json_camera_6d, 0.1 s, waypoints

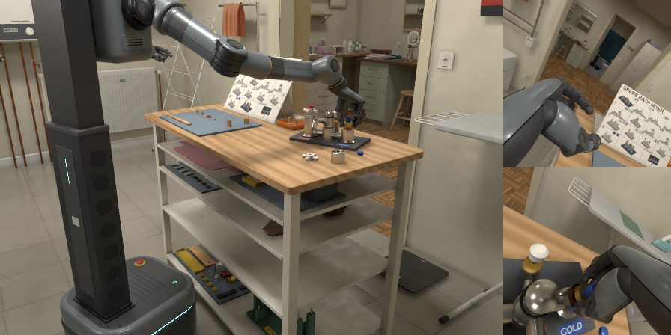R 343 -160 1489, 0 95 32, 96 -9 26, 29, tips 16 22 124, 25 67 124, 6 68 125, -14 42 56. L -420 -544 2074, 83 49 -27, -46 30 -84, 19, tips 17 -22 124, 26 -71 125, 6 -44 75, -13 -40 67. Base. Camera 1288, -1 -94 -34
{"right": {"position": [0.343, -0.160, 1.489], "rotation": [-0.276, -0.311, 0.910, 0.961, -0.093, 0.259], "gripper": 0.029, "thumb": [0.016, 0.022, 0.124], "index": [0.025, 0.067, 0.124], "middle": [0.006, 0.068, 0.125], "ring": [-0.014, 0.042, 0.056]}, "left": {"position": [-0.420, -0.544, 2.074], "rotation": [0.326, -0.818, -0.474, -0.455, 0.303, -0.837], "gripper": 0.019, "thumb": [0.017, -0.022, 0.124], "index": [0.026, -0.071, 0.125], "middle": [0.006, -0.044, 0.075], "ring": [-0.013, -0.040, 0.067]}, "base": [0.000, 0.000, 0.000]}

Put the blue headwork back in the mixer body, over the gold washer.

{"right": {"position": [0.343, -0.159, 1.489], "rotation": [-0.376, -0.297, 0.878, 0.927, -0.126, 0.354], "gripper": 0.049, "thumb": [0.016, 0.012, 0.123], "index": [0.026, 0.078, 0.124], "middle": [0.006, 0.079, 0.125], "ring": [-0.014, 0.041, 0.061]}, "left": {"position": [-0.421, -0.543, 2.074], "rotation": [0.327, -0.822, -0.467, -0.456, 0.296, -0.839], "gripper": 0.020, "thumb": [0.017, -0.021, 0.123], "index": [0.026, -0.072, 0.125], "middle": [0.006, -0.044, 0.074], "ring": [-0.013, -0.040, 0.066]}, "base": [0.000, 0.000, -0.001]}
